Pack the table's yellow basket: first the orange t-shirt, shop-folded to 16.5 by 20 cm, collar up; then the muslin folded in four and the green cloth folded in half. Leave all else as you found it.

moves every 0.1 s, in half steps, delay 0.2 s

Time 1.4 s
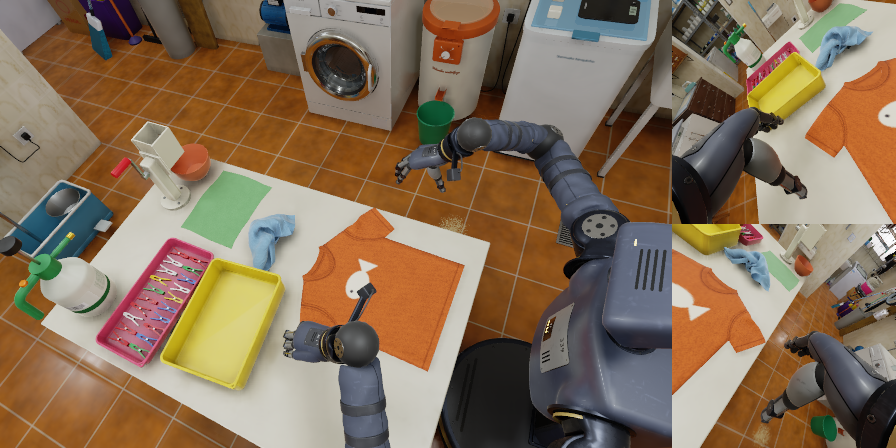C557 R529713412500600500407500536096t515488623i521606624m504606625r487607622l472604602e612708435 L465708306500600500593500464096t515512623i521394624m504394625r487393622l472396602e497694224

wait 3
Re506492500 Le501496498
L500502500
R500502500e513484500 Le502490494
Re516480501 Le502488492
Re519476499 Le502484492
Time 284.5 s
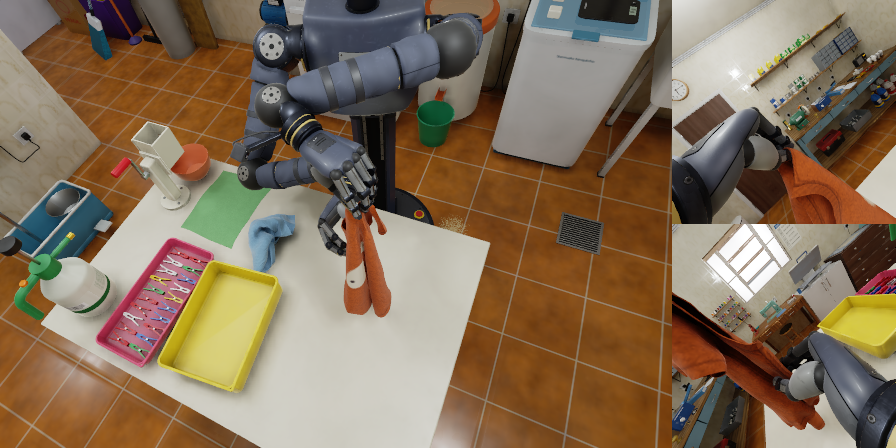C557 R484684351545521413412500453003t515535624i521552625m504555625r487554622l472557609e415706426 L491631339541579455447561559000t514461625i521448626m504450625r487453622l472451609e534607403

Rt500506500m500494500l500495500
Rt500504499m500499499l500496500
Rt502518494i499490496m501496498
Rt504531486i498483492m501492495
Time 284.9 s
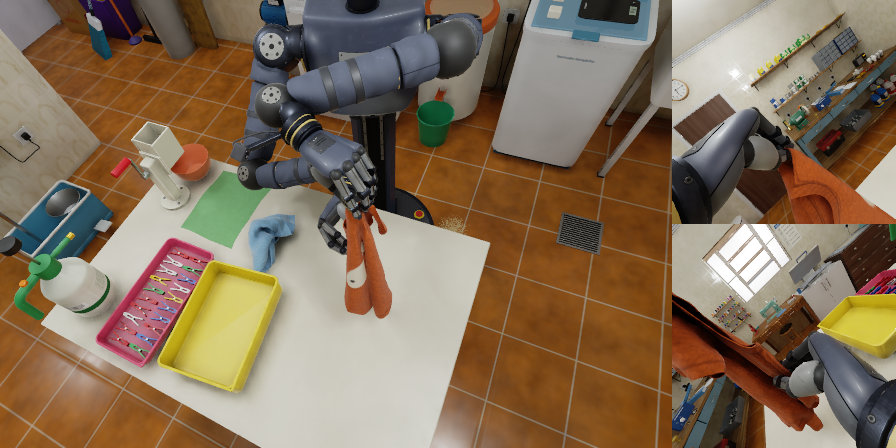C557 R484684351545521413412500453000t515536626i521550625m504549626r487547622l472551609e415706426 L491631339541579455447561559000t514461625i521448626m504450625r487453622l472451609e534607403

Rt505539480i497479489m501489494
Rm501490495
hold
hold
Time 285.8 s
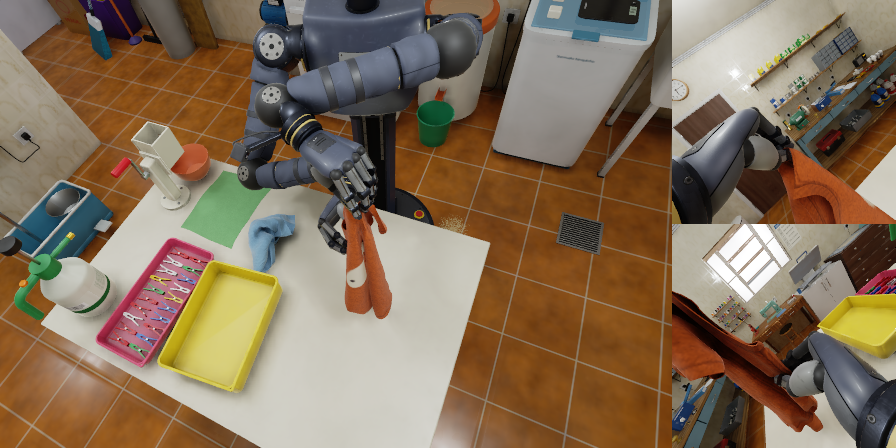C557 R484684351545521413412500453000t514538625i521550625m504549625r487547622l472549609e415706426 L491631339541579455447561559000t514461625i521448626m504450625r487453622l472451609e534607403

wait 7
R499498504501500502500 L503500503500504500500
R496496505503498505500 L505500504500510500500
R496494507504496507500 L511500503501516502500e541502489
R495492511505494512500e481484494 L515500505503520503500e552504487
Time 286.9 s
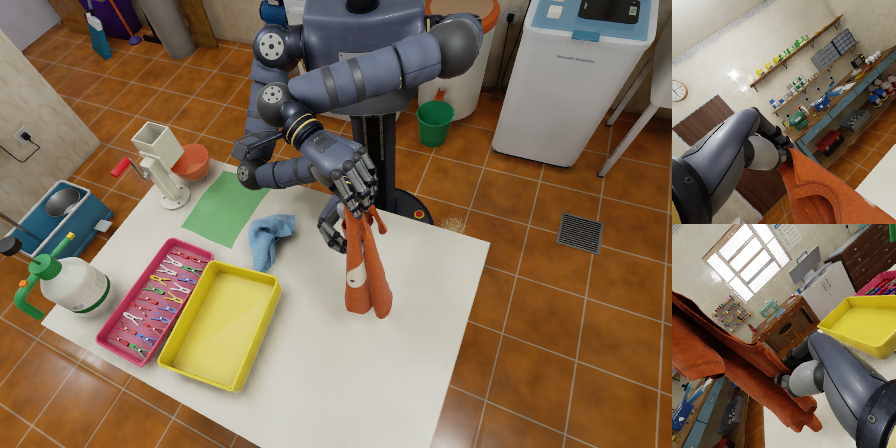C557 R484683351546523414412499453000t514539625i521550625m504549625r487547622l472549609e415705426 L491631340540579453449561560000t514461625i521448626m504450625r487453622l472451609e536607403

R492490514508492515500e475480492 L519504506505524504500e561498491
R491486516509490517500 L520504508505528504500
R490486518509490519500 L522504511505528504500
R492482519511490520500 L524504511505528504500
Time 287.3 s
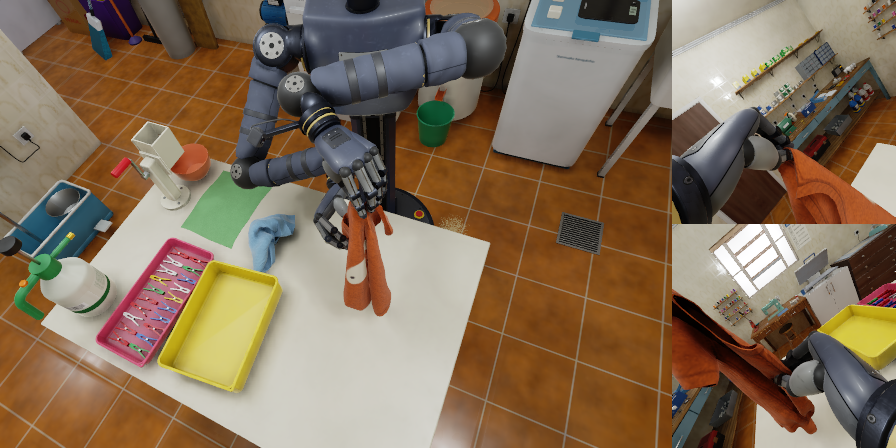C557 R482682354547532418415492448000t514539625i521550625m504549625r487547622l472549609e411702424 L495632341529581450459558570000t514461625i521448626m504450625r487453622l472451609e549607401

R492482519510488522500 L526506512507530504500
R494480521510488522500 L528506513508530502500
R494478521512488522500e482466482 L529506515508528502500
R493476523511488524500 L531508516508528502500
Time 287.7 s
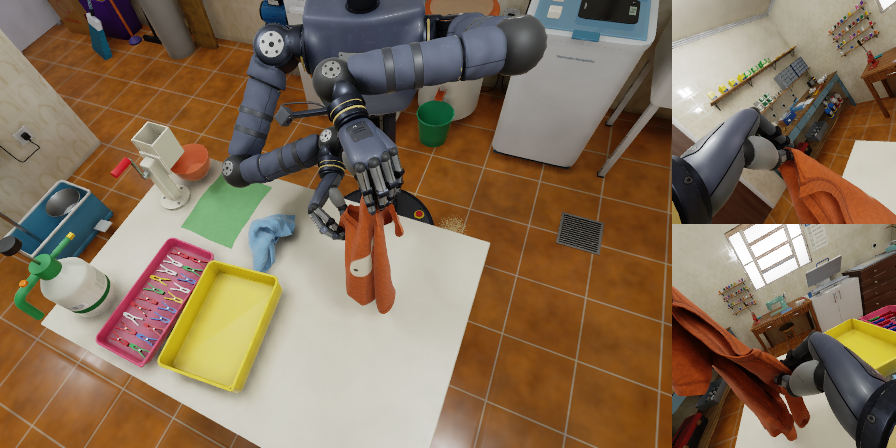C557 R480678359548546425422483440000t514539624i521550625m504549625r487547622l472549609e407697422 L500633343516584448475554580000t514461625i521448626m504450625r487453622l472451609e566608401

R492474525511488524500 L530508518508526502500
R494472527511486524500 L530508518508526502500e571512520
R494470527513486525500 L532508520508526502500
R494468527513488525500 L533508523510524501500
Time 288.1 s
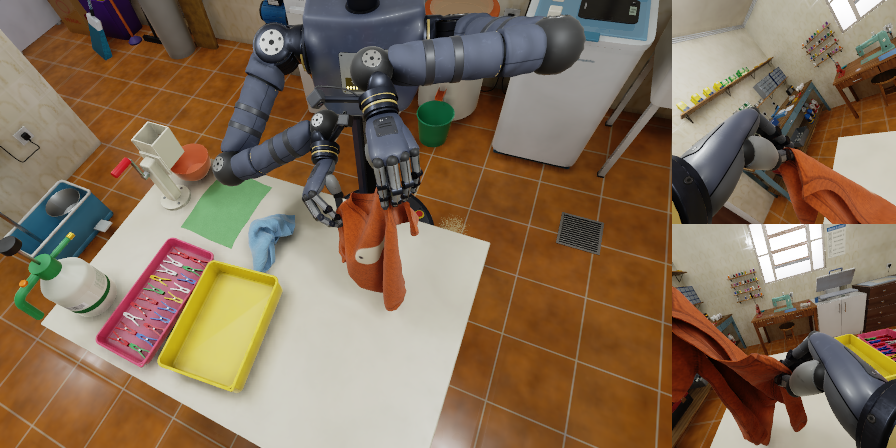C557 R479674364545560434431476431000t514539624i521550625m504549625r487547622l472549609e404689418 L506635347505587451491549586000t514461625i521448626m504450625r487453622l472451609e581611404

R496466526511488524500 L533510523510522501500
R498466527511488524500 L533512521510522501500
R500466527511486524500e504446474 L533510521508522500500
R502466528512486522500e489414474 L535510523509522498500
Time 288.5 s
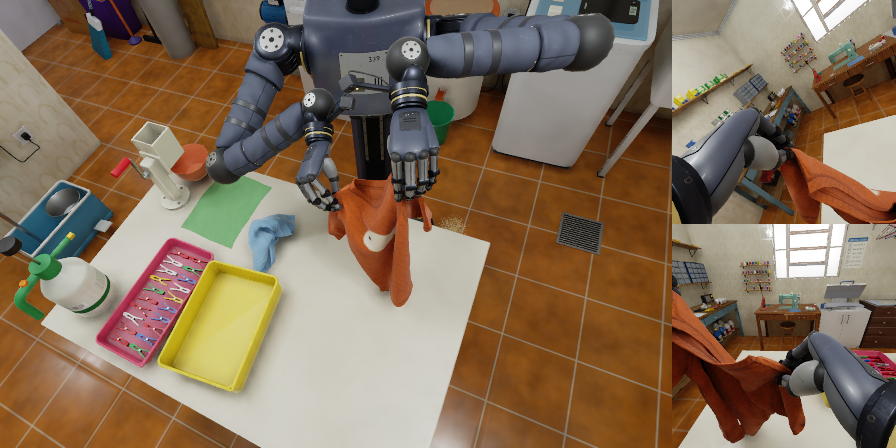C557 R478667370538574444443471423000t514539624i521550625m504549626r487547622l472549609e405681413 L512638352496590457506543590000t514461625i521448626m504450625r487453622l472451609e595615409

R502466528512488522500e478386477 L534510525509522498500
R503466530513488525500e485382481 L534510527509522498500
R508466530513486525500e495390488 L534510527509524497500
R510468528513486525500 L534508525507524496500
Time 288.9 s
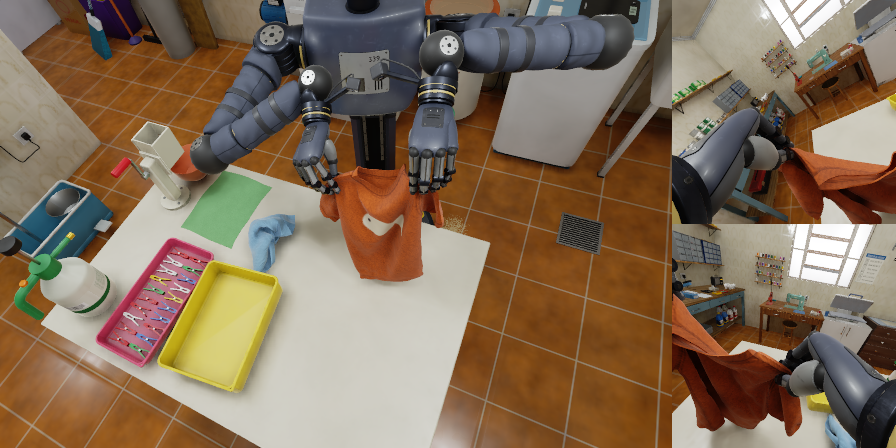C557 R478660377529584454456469415000t514539624i521550625m504549626r487547622l472549609e402660408 L519640357490593464521538590000t514461625i521448626m504450625r487453622l472451609e607621415

R514470529513488525500e510406495 L536508526507522496500
R515472532513488525500e513402500 L536510527508522494500
R517470532511488524500e518412501 L535506529508524494500
R521472534512486522500e526422504 L536506532506524494500
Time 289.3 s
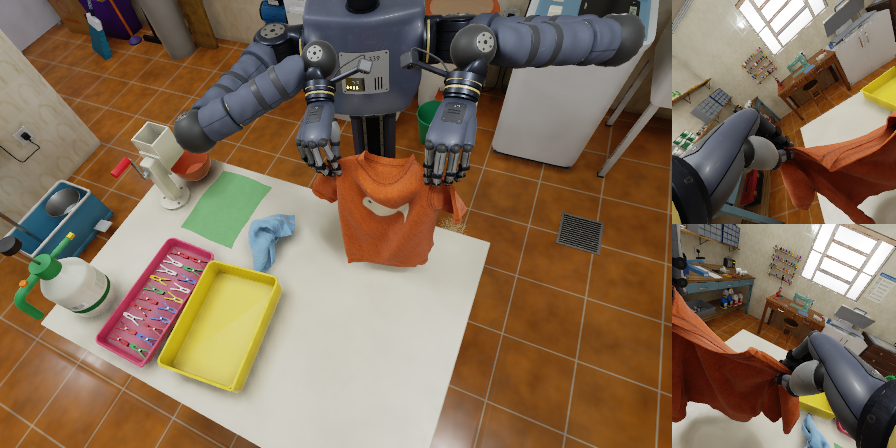C557 R480654384516592465470471409000t514539624i521550625m504549626r487547622l472549609e404639407 L527642363488595471538532587000t514461625i521448626m504450625r487453622l472451609e617626423

R523472534511486524500e530426505 L536508532507522492500
R523472534511486524500e533430508 L536508532507522492500
R524476532512488522500e531434509 L533506529505522491500
R521478527511490518500e527438514 L530504526504518493500
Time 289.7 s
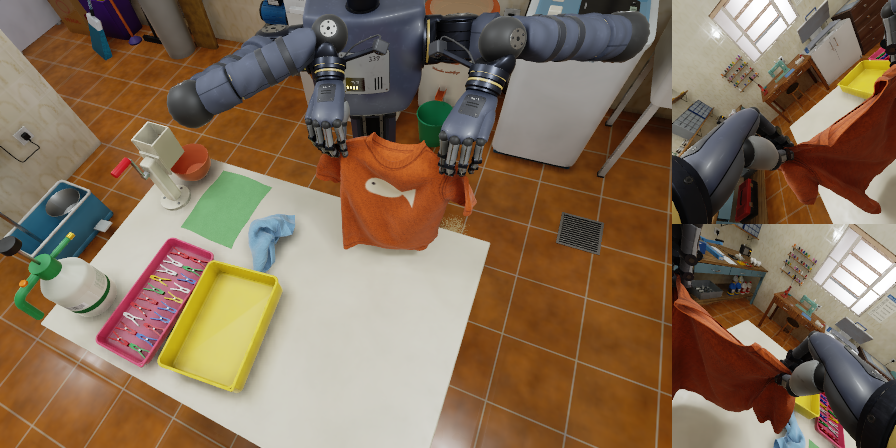C557 R484648391502597474484475405000t514540624i521550625m504550626r487547622l472549609e410623408 L535644370489597477554525580000t515461625i521448626m504450625r487453622l472451609e623630431

R514484521509492513500e520450517 L523504522504514493500
R510490516505494510500e515466511 L514502515504510495500
R504494507i497478489e508482507 L506500506
Rt505535482
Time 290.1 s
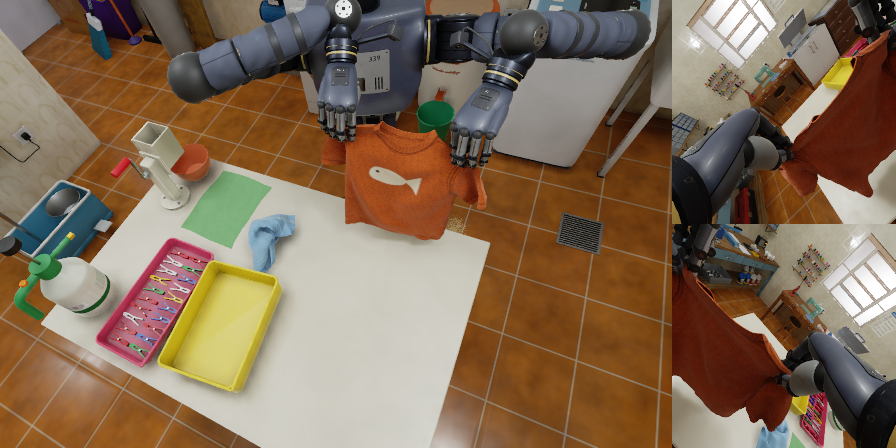C557 R488645396493598480492480402000t514540624i521550626m504550626r487547622l472549609e415612411 L540645375491598481564521574000t515461625i521448626m504450625r487453622l472451609e626632436

hold
hold
hold
hold
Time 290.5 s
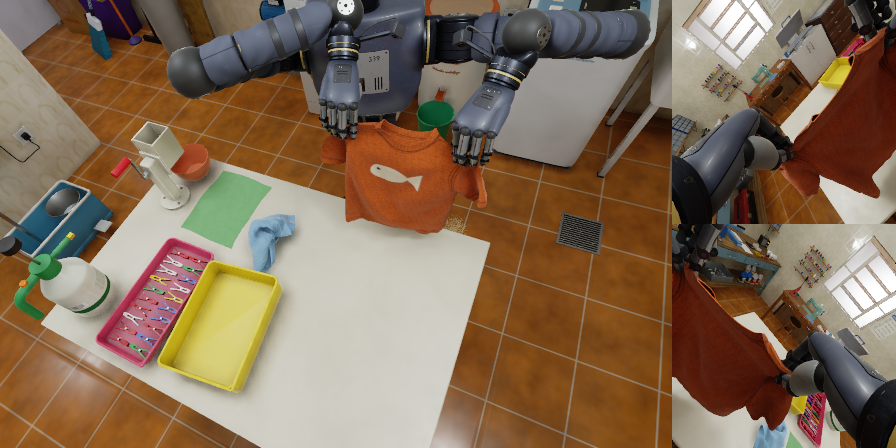C557 R488645396493598480493480402000t514540624i522550626m504550626r487547622l472549609e415611411 L540645375491598481564520574000t515461625i521448626m504450625r487453622l472451609e627633436

B498500500
B489500500
L499500502 B473500500
B458500500
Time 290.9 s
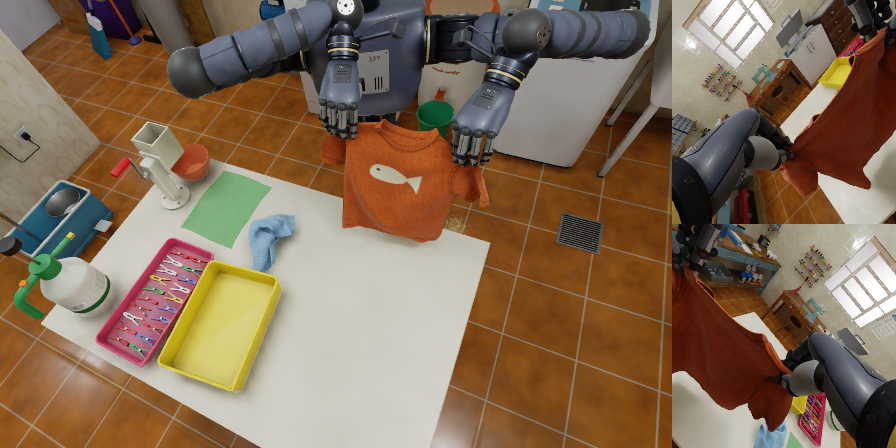C557 R488645397493598481493480402000t514540624i522550626m504550626r487547622l472549609e415611413 L540645375491598481564520574000t515461625i521448626m504450625r487453622l472451609e627632437

B449500501
B446500501
B450500501
B460500500
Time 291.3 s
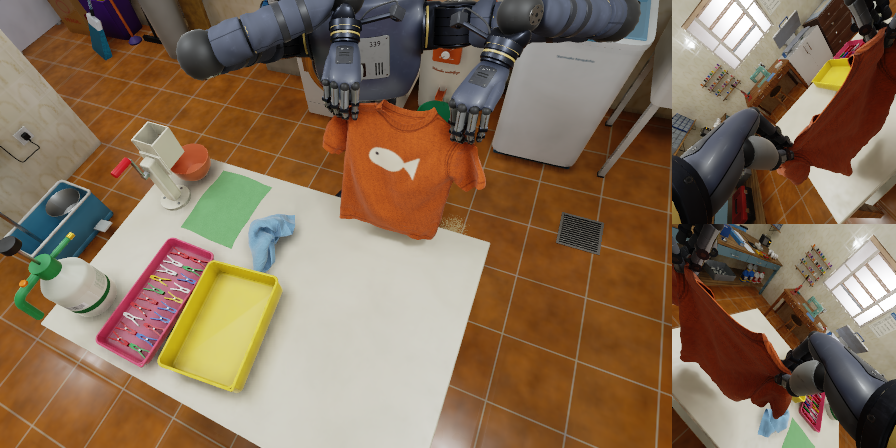C557 R490644419493598480493480402000t514540624i522550626m504550626r487547622l472549609e417612433 L542644397491598481564520574000t515461625i521448626m504450625r487453622l472451609e628632458

B475500500
hold
hold
hold
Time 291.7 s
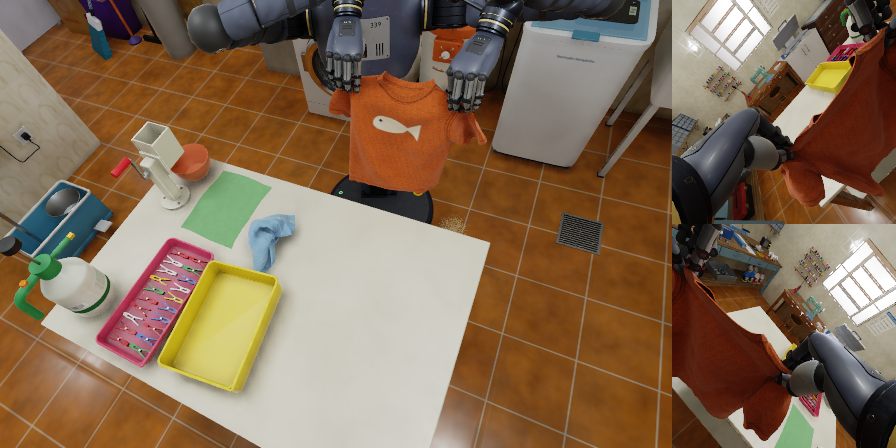C557 R491644431493598480493479402000t514540624i522550626m504550626r487547622l472549609e418611445 L543644410491598480564521574000t515461625i521448626m504450625r487453622l472451609e629633470

hold
hold
hold
hold
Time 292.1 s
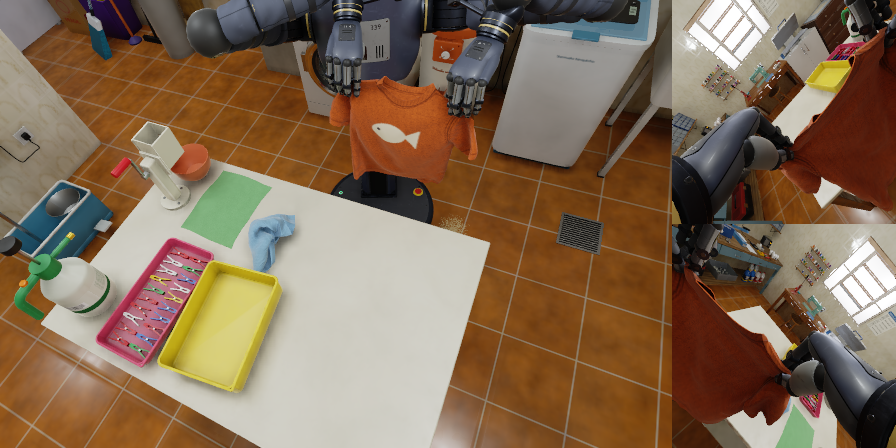C557 R490645430493598480493480402000t514540624i522550626m504550626r487547622l472549609e418612444 L543645408491598481564520574000t515461625i521448626m504450625r487453622l472451609e629633469

hold
hold
hold
hold
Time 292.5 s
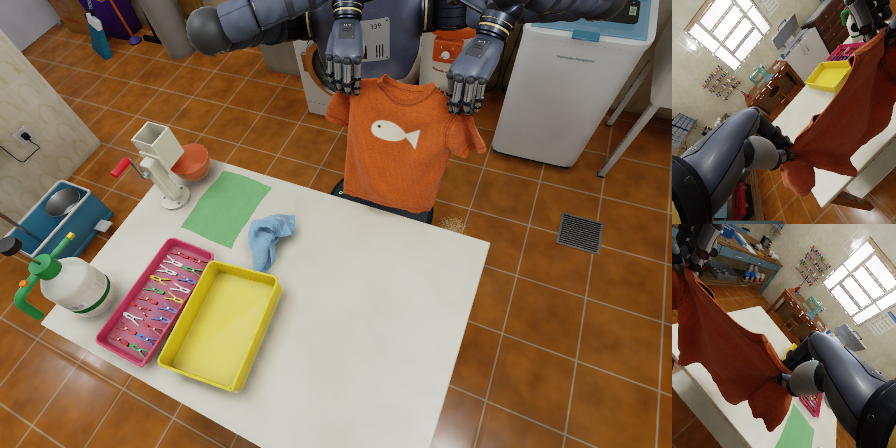C557 R490645430493598480493480402000t514540624i522550626m504550626r487547622l472549609e418612444 L543645408491598481564520574000t515461625i521448626m504450625r487453622l472451609e629633469

hold
hold
hold
hold
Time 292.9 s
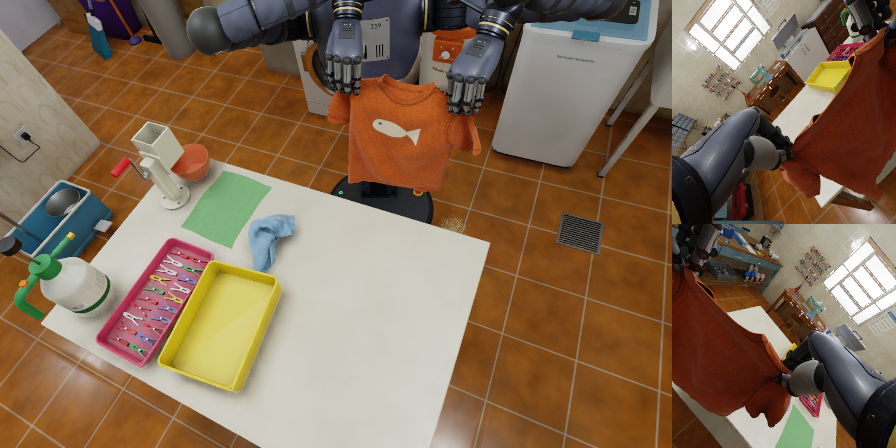C557 R490645430493598480493480402000t514540624i522550626m504550626r487547622l472549609e418612444 L543645408491598481564520574000t515461625i521448626m504450625r487453622l472451609e629633469

hold
hold
hold
hold
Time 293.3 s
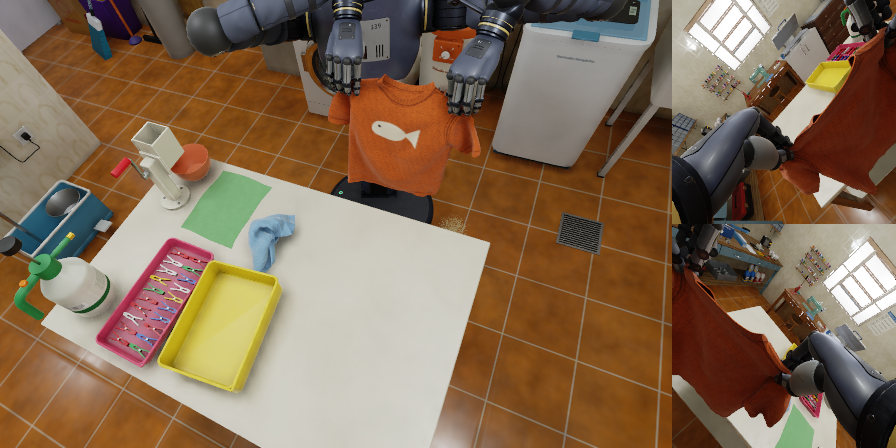C557 R490645430493598480493480402000t514540624i522550626m504550626r487547622l472549609e418612444 L543645408491598481564520574000t515461625i521448626m504450625r487453622l472451609e629633469

hold
R500500500
hold
hold
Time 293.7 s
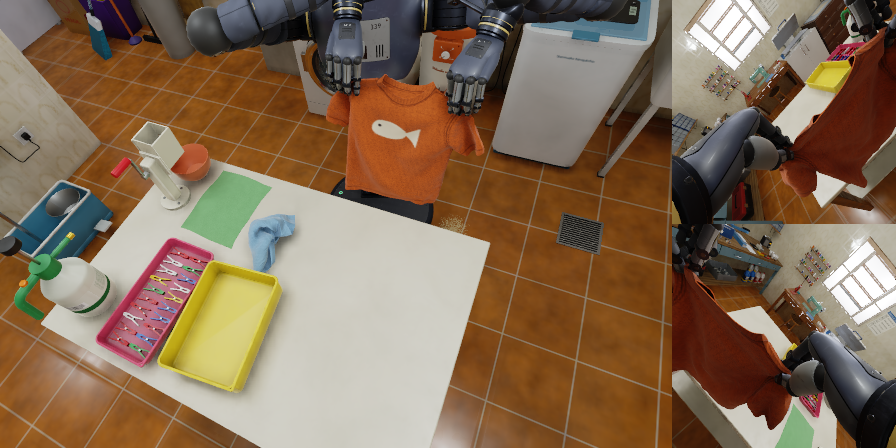C557 R490645430493598480493480402000t514540624i522550626m504550626r487547622l472549609e418612444 L543645408491598481564520574000t515461625i521448626m504450625r487453622l472451609e629633469

hold
hold
hold
hold
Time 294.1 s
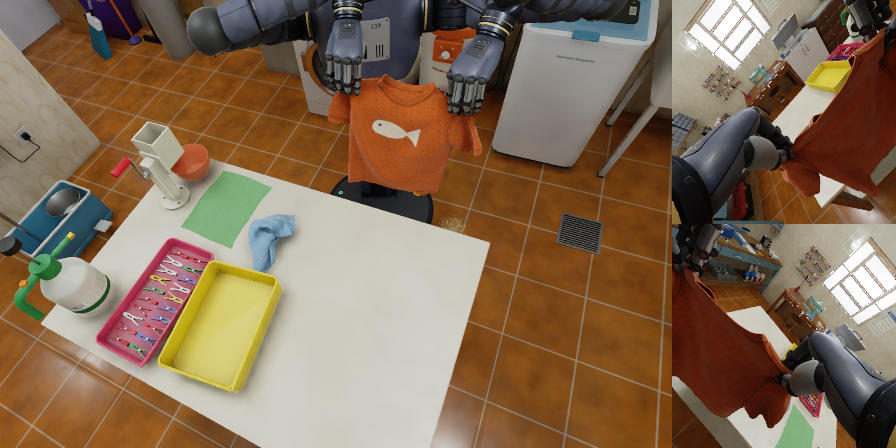C557 R490645430493598480493480402000t514540624i522550626m504550626r487547622l472549609e418612444 L543645408491598481564520574000t515461625i521448626m504450625r487453622l472451609e629633469

hold
hold
hold
hold
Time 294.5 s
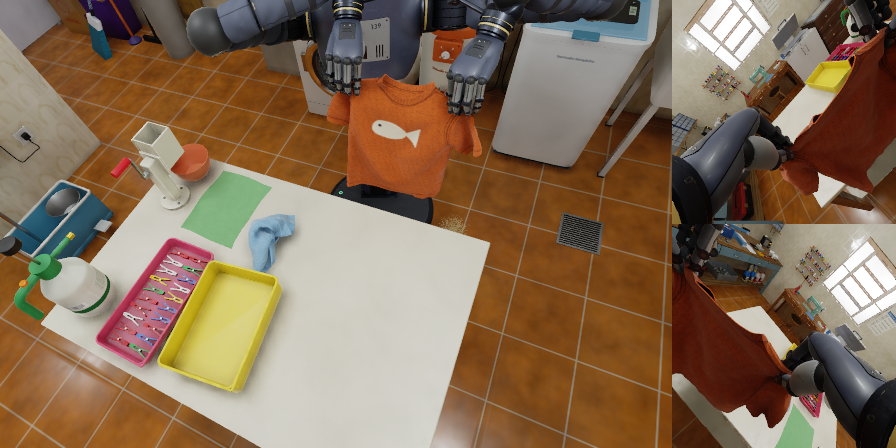C557 R490645430493598480493480402000t514540624i522550626m504550626r487547622l472549609e418612444 L543645408491598481564520574000t515461625i521448626m504450625r487453622l472451609e629633469

hold
hold
hold
hold
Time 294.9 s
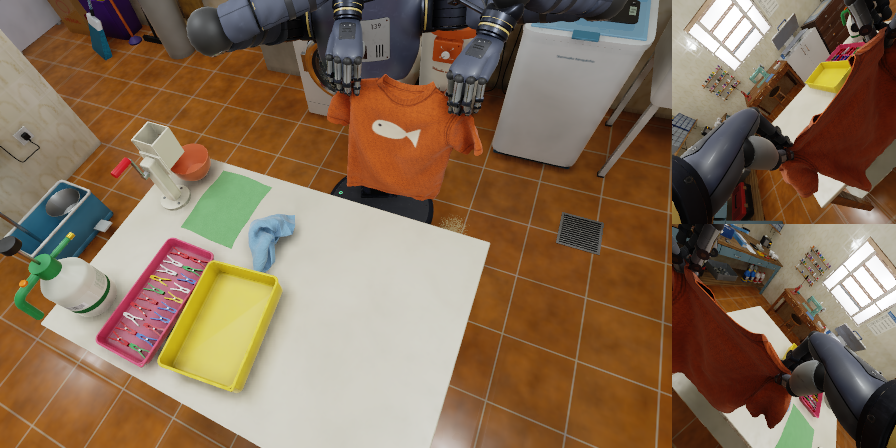C557 R490645430493598480493480402000t514540624i522550626m504550626r487547622l472549609e418612444 L543645408491598481564520574000t515461625i521448626m504450625r487453622l472451609e629633469

hold
hold
hold
hold
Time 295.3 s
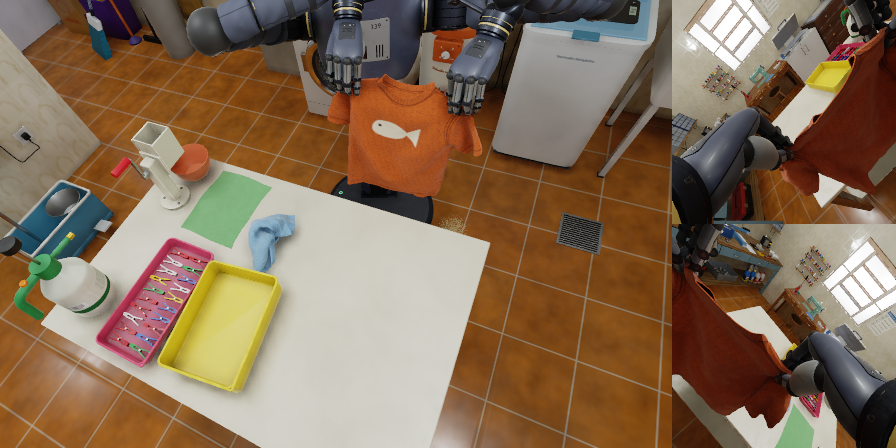C557 R490645430493598480493480402000t514540624i522550626m504550626r487547622l472549609e418612444 L543645408491598481564520574000t515461625i521448626m504450625r487453622l472451609e629633469

hold
hold
hold
hold
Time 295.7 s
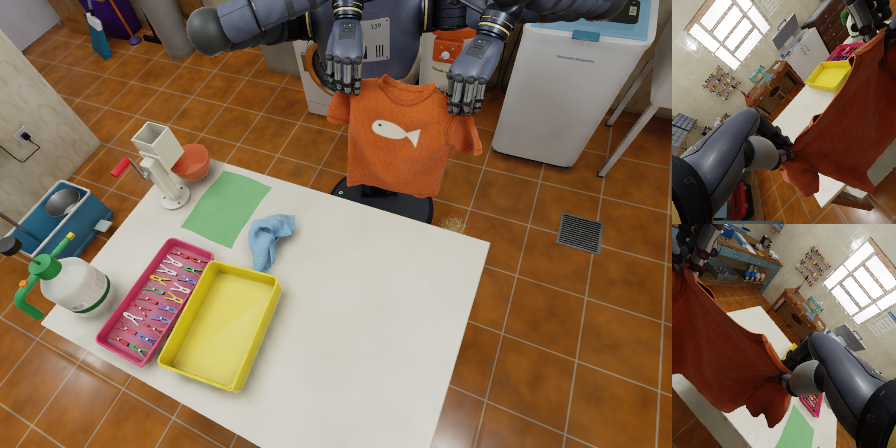C557 R490645430493598480493480402000t514540624i522550626m504550626r487547622l472549609e418612444 L543645408491598481564520574000t515461625i521448626m504450625r487453622l472451609e629633469

hold
hold
hold
hold
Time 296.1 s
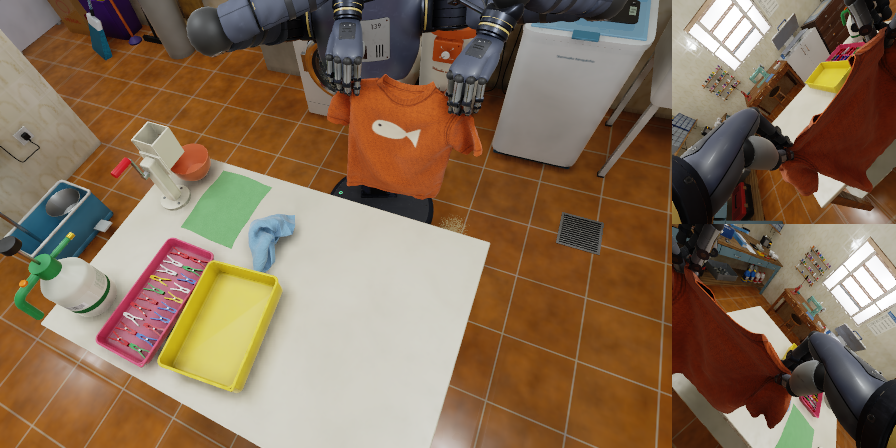C557 R490645430493598480493480402000t514540624i522550626m504550626r487547622l472549609e418612444 L543645408491598481564520574000t515461625i521448626m504450625r487453622l472451609e629633469

hold
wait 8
R500508500e497496503 L500508500
R499518502e494494505 L501518502502500501500
R499528502502498499500e491492508 L503528503502498499500
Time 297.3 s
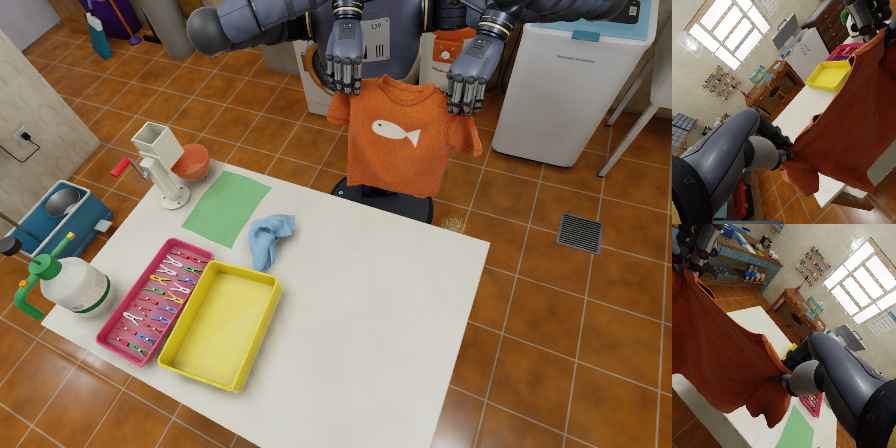C557 R491645430493598480493480402000t514540624i522550626m504550626r487547622l472549609e418611445 L543645408491598481564520574000t515461625i521448626m504450625r487453622l472451609e629633469

R500536500504498499500e489490509 L503536503503498497500
R500546500504498499500e491490510 L503546505505498497500
R501552502505496497500e493492508 L503552505504498499500
R501554502507496498500e494496505 L505554504505498497500
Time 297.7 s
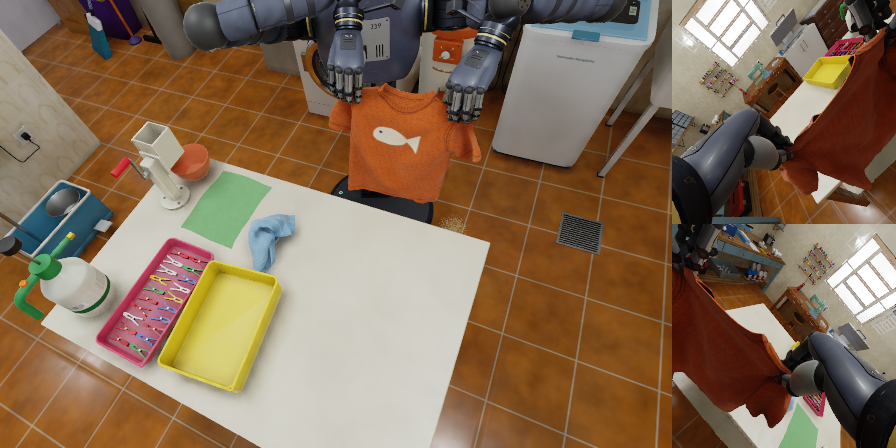C557 R491653430493598483494482402000t514540624i522550626m504550626r487547622l472549609e416609446 L544653409493598484563517576000t515461625i521448626m504450625r487453622l472451609e630635471

R502554501e497508495 L505554506505498497500
R500554500504498499500e500522487 L505554506505496497500
R502552501505496497500e498528485 L505554504505496497500
R500548500505496497500 L503548503
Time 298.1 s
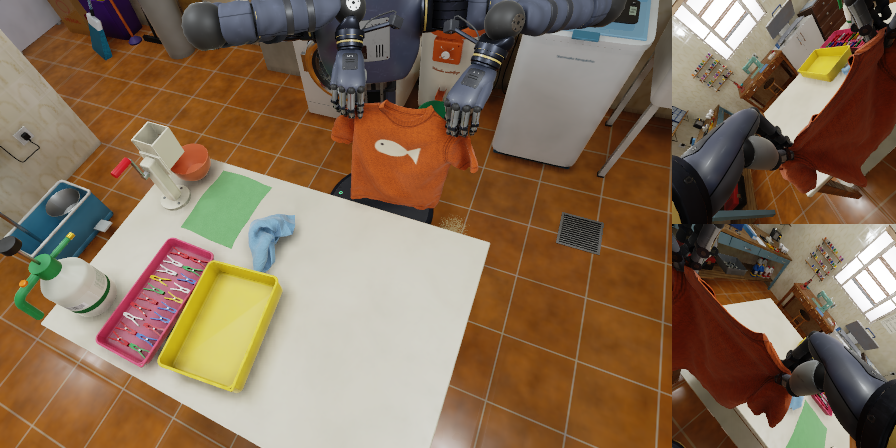C557 R491665430495599486496486401000t514540624i522550626m504550626r487547622l472549609e416611446 L545665410495599487562513578000t515461625i521448626m504450625r487453622l472451609e632639472

R499542502504498499500 L503542505502498499500
R499532502 L503532505502498499500
R501522502502498499500 L503522503502500499500
R500510500 L502510501
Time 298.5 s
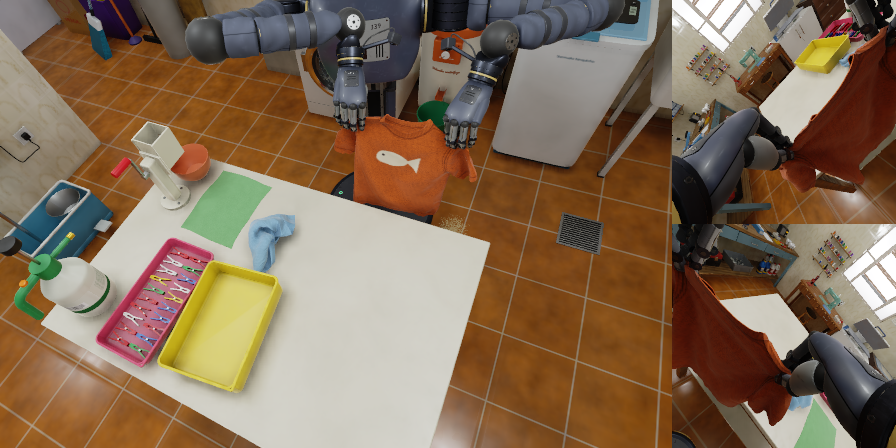C557 R491674430496599489497489401000t514540624i522550626m504550626r487547622l472549609e416616443 L545674411496599489560511579000t515461625i521448626m504450625r487453622l472451609e632641473

R498502499500500500500 L500502500
hold
hold
hold
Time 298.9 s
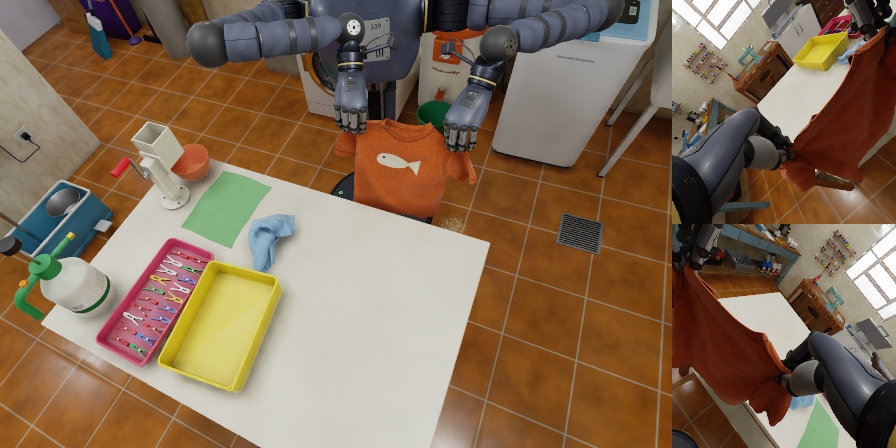C557 R491676430497599490498490401000t514540624i522550626m504550626r487547622l472549609e416617442 L545676411496599490561510579000t515461625i521448626m504450625r487453622l472451609e632642473

hold
R500500500 B501500500
B509500497
B524500492
B539500487
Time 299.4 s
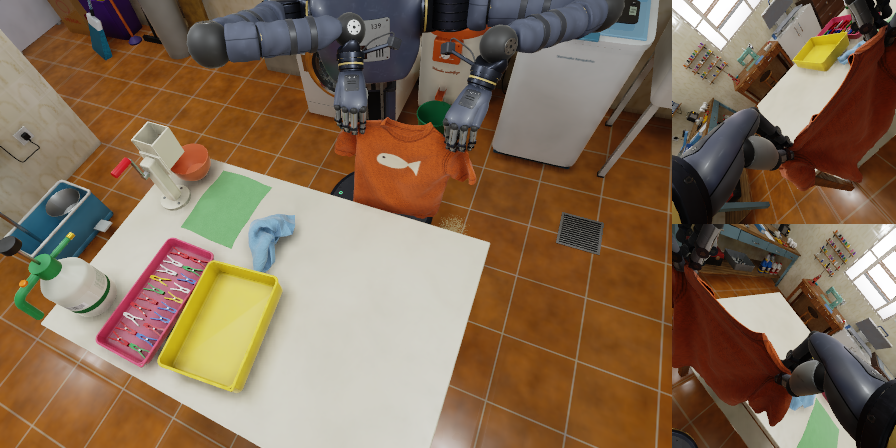C557 R491676430497599490498489401000t514540624i522550626m504550626r487547622l472549609e416617441 L545676411496599490561510579000t515461625i521448626m504450625r487453622l472451609e632642472

B549499484
B553499483
B550499484
B540500488
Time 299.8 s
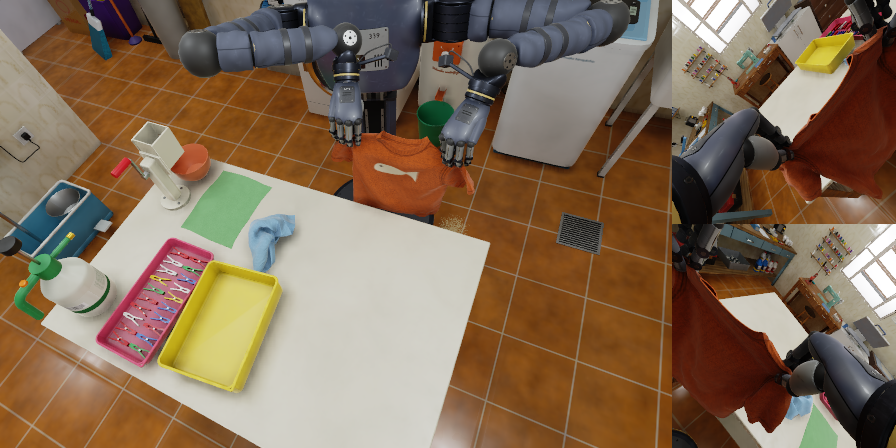C557 R486676413496599490494489401000t514540624i522550626m504550626r487547622l472549609e410617426 L539676392496599490564511576000t515461625i521448626m504450625r487453622l472451609e628642447

B526500492
B511500496
hold
hold
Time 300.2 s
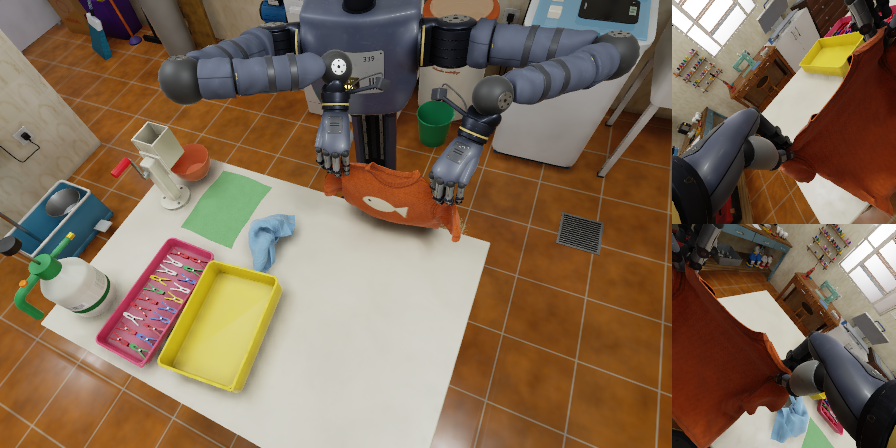C557 R481676397496599490490490401000t514540624i522550626m504550626r487547622l472549609e406617416 L533676375496599491566510574000t515461625i521448626m504450625r487453622l472451609e625641431

hold
hold
hold
hold
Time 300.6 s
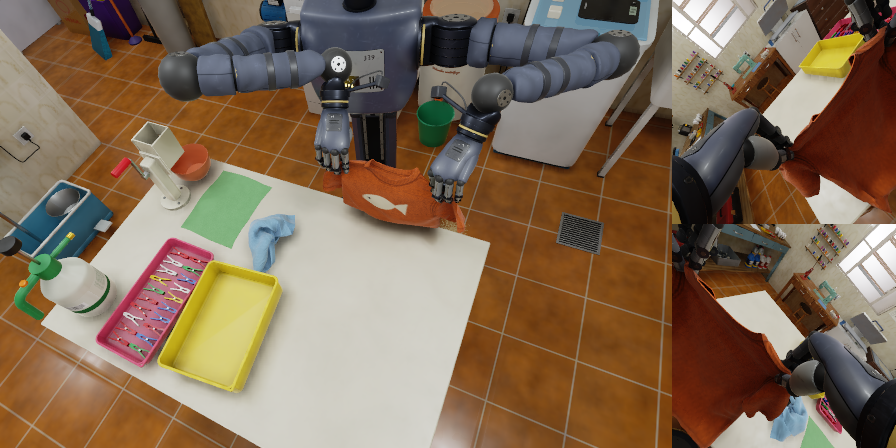C557 R481676399496599490490489401000t514540624i522550626m504550626r487547622l472549609e406617416 L534675376495599490566511574000t515461625i521448626m504450625r487453622l472451609e625642432

hold
hold
hold
hold
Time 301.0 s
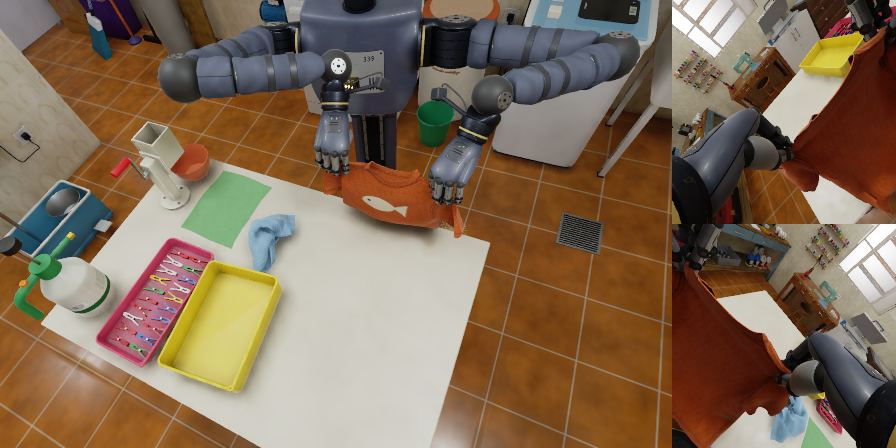C557 R481676399496599490490490401000t514540624i522550626m504550626r487547622l472549609e406617416 L534676376495599490566510574000t515461625i521448626m504450625r487453622l472451609e625642432

hold
hold
R497504495 L499504496
R496510486502500499500 L497510489502500499500
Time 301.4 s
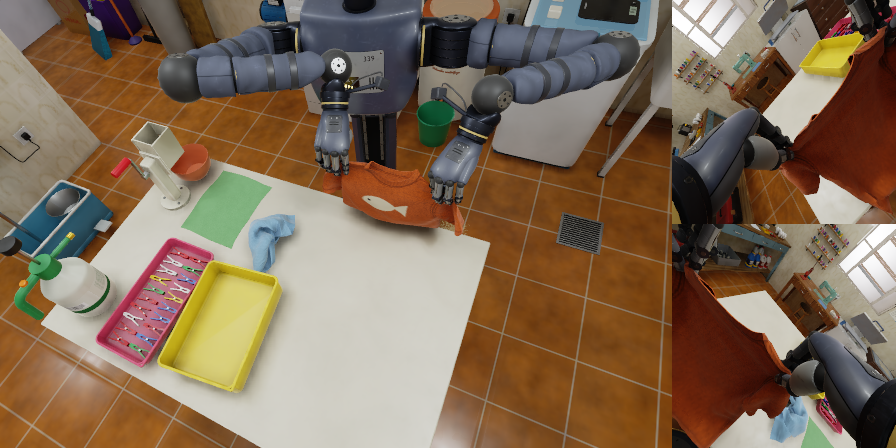C557 R481676399496599490490490401000t514540624i522550626m504550626r487547622l472549609e406617416 L534676376495599490566510574000t515461625i521448626m504450625r487453622l472451609e625642432

R490518476504498499500 L492518477504498499500
R487524467504498499500 L491524468505498497500
R485530460505498497500 L490532464505498497500
R486534458505498497500 L489534461505498497500
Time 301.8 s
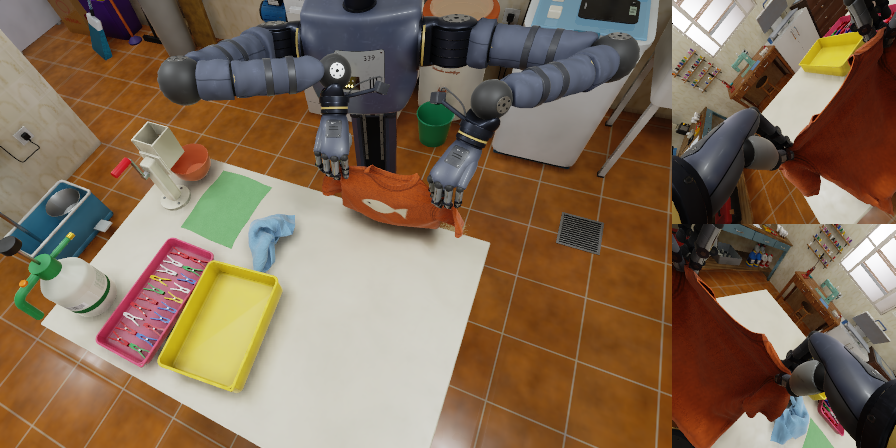C557 R480679395496600492491492401000t514540624i522550626m504550626r487547622l472549609e403621416 L533678373496600492566508575000t515461625i521448626m504450625r487453622l472451609e623642428

R486536458505498497500 L487536460505498497500
R486538458505498497500 L487536460505500497500
R483538459505500497500 L487538459505500497500
R483538459507500498500e482522503 L486538458505500497500
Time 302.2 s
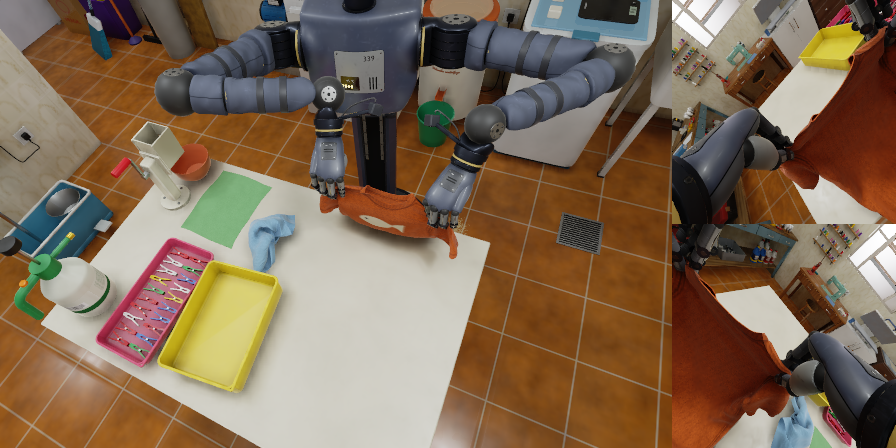C557 R477686386498600496492496400000t514540624i522550626m504550626r487547622l472549609e399628416 L530686364498600497565504576000t515461625i521448626m504450625r487453622l472451609e618643420

R483538459507500498500 L485540460505500497500
R483540459505500497500 L484540462505500497500
R482542461505500497500 L486540462505500497500e470502468
R484540464505500497500 L486540462505500497500
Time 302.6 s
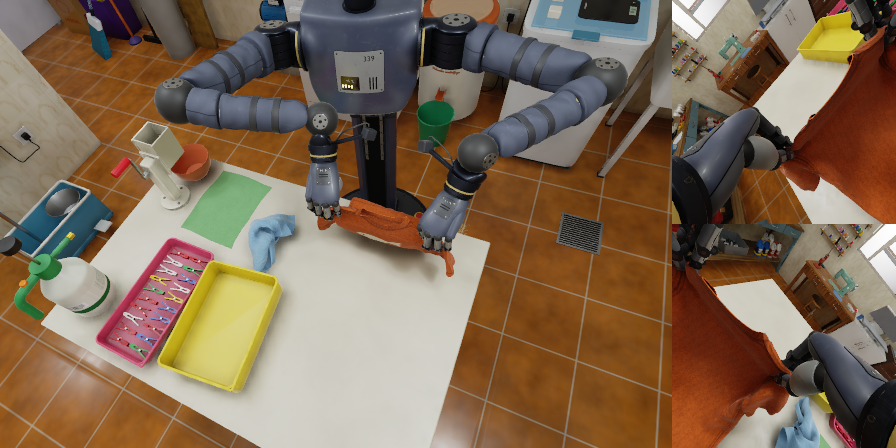C557 R474694378500600501492501400000t514540624i522550626m504550626r487547622l472549609e396634417 L527695356500600501565499576000t515461625i521448626m504450625r487453622l472451609e612645413

R485536466505500497500 L487534467505500497500
R488532471505500497500 L488532471
R489524480 L492524479502500499500
R491516487 L494516486
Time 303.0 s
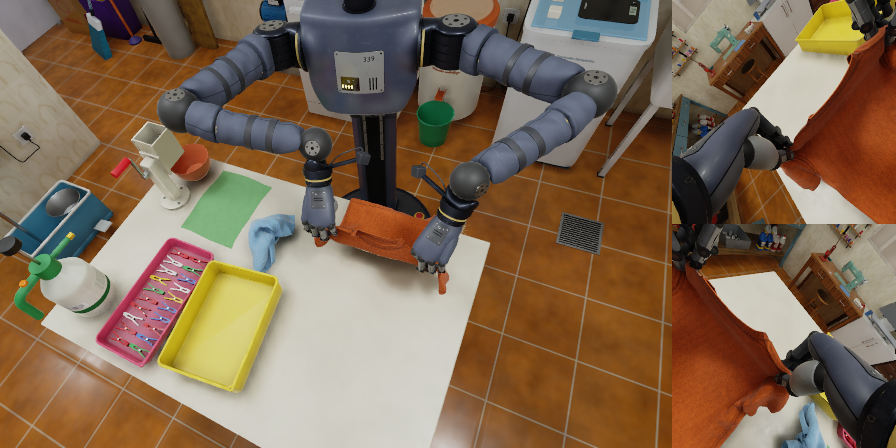C557 R470703370502600505492505400000t514540624i522550626m504550626r487547622l472549609e395639416 L524703348502600505565495576000t515461625i521448626m504450625r487453622l472451609e606646407

R496508493500500500500
L501500498
hold
hold
